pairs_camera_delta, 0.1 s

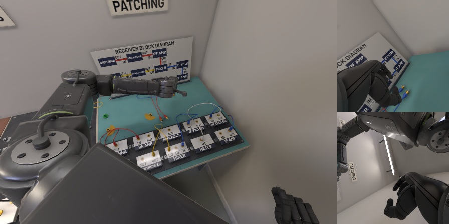R 273 188 309, 7 -84 53, -42 -51 -75, 12, tips 14 22 90, 14 57 91, 5 36 63, -8 34 55, -18 33 50. L 39 -131 688, 13 31 94, -18 94 -28, 12, tips 14 -22 90, 14 -57 91, 5 -37 62, -8 -34 56, -18 -33 50. Base. Head 29 53. Camera 1447, 0 -60 -80

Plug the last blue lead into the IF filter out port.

R: position x=+0 y=+0 z=+0 rotation rx=+0.0 ry=-0.1 rz=+0.0 thumb thumb_x=+0 thumb_y=-1 thumb_z=+0 index index_x=+0 index_y=+0 index_z=+0 middle middle_x=+0 middle_y=+0 middle_z=+0 ring ring_x=+0 ring_y=+0 ring_z=-1 little little_x=+0 little_y=+0 little_z=-1 | L: position x=-12 y=-10 z=+53 rotation rx=-9.9 ry=-14.6 rz=-16.9 grip=+1 thumb thumb_x=+0 thumb_y=+0 thumb_z=+0 index index_x=+0 index_y=+0 index_z=+0 middle middle_x=+0 middle_y=+0 middle_z=+0 little little_x=+0 little_y=+0 little_z=+0 | base forward=+0 left=+0 turn_left=+0.0
